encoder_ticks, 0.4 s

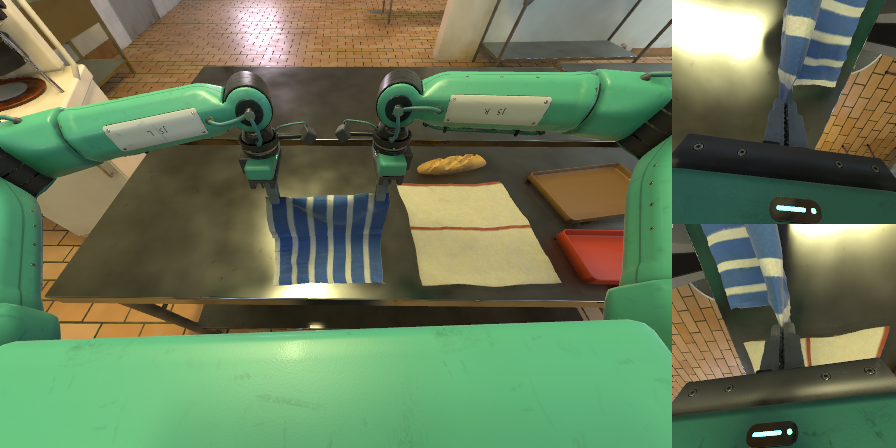R joints 99 37 -97 114 -78 87 -13, 486 -117 183, -10 1 -99, 99 -1 -10, 3. L joints 89 38 -85 115 -84 96 -13, 485 126 182, -10 1 -100, -100 0 10, 2. Torso joints 706. Base. Camera 128 -2 586, 57 -2 -82, -3 -100 0
3175,2466,948,3347,1158,3036,1903,3,3063,2479,1080,3355,1098,3138,1904,2,706,0,0,2048

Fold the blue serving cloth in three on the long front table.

3091,2394,913,3112,1144,3018,1736,5,2997,2411,1043,3121,1058,3109,1734,4,705,0,0,2048
